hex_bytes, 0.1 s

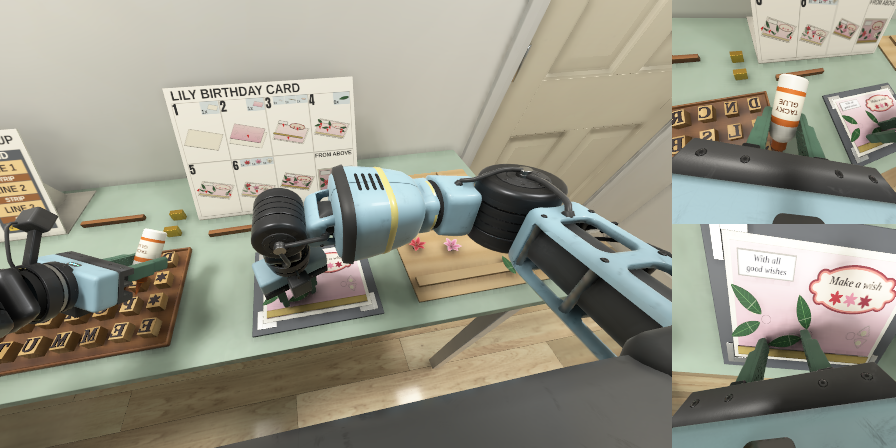R -73 458 219, 1 100 0, 87 -1 49, 45. L -322 369 235, 20 66 72, 97 0 -26, 33. Base. Head -10 49. Camera 478, 0 76 66, 100 0 0

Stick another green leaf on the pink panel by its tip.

8008008008008008009B5800800800800800800C99800800800800800
